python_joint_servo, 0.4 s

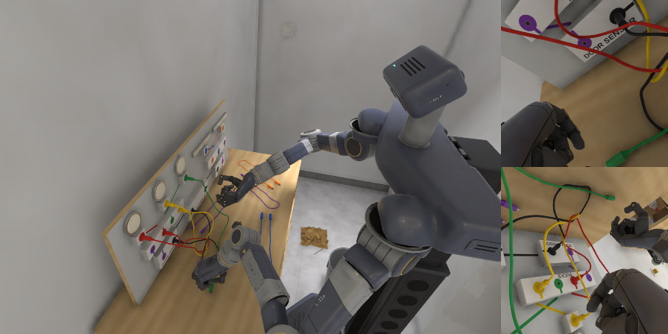R joints 49 62 -94 113 19 -38 -79, 558 -45 255, 99 13 6, -6 77 -63, 17, tips 17 25 106, 17 71 107, 7 44 74, -10 40 66, -22 39 59. L joints 44 60 -99 98 22 -82 72, 512 185 54, -4 13 -99, -97 -23 1, 11, tips 18 -28 106, 17 -65 108, 6 -44 74, -10 -40 66, -21 -39 59. Torso joints 637. Base. Camera 302 626 878, 16 -79 -59, -98 -21 2
right.servo_j([0.854, 1.080, -1.633, 1.978, 0.334, -0.656, -1.372])
right.gripper.move(0.017)
right.move_thumb(0.017, 0.025, 0.106)
right.move_index(0.017, 0.071, 0.107)
right.move_middle(0.007, 0.044, 0.074)
right.move_ring(-0.010, 0.040, 0.066)
right.move_little(-0.022, 0.039, 0.059)
left.servo_j([0.770, 1.051, -1.723, 1.707, 0.382, -1.423, 1.252])
left.gripper.move(0.011)
left.move_thumb(0.018, -0.028, 0.106)
left.move_index(0.017, -0.065, 0.108)
left.move_middle(0.006, -0.044, 0.074)
left.move_ring(-0.010, -0.040, 0.066)
left.move_little(-0.021, -0.039, 0.059)
torso.move(0.637)
base.move(0.000, 0.000, 0.000)

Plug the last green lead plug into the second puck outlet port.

right.servo_j([1.126, 0.942, -1.783, 2.093, 0.394, -0.264, -1.380])
right.gripper.move(0.013)
right.move_thumb(0.017, 0.027, 0.106)
right.move_index(0.017, 0.066, 0.108)
right.move_middle(0.006, 0.044, 0.074)
right.move_ring(-0.010, 0.040, 0.067)
right.move_little(-0.021, 0.039, 0.059)
left.servo_j([0.774, 1.054, -1.724, 1.710, 0.385, -1.417, 1.245])
left.move_thumb(0.017, -0.028, 0.107)
left.move_ring(-0.010, -0.040, 0.067)
